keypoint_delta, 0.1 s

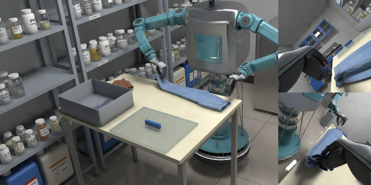R 49 883 2007, -3 100 2, 76 3 -65, 0, tips 16 43 123, 24 56 125, 4 53 124. L 413 880 1673, -45 72 -53, 47 69 55, 24, tips 15 -27 125, 21 -67 125, 4 -66 125. Base. Camera 953, -5 44 90, 99 12 0

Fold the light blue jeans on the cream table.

R511492489491499509491501509t502524488i496482492m501494496 L482486480522519526511523515t500501500i500500500m500499500 B500500500
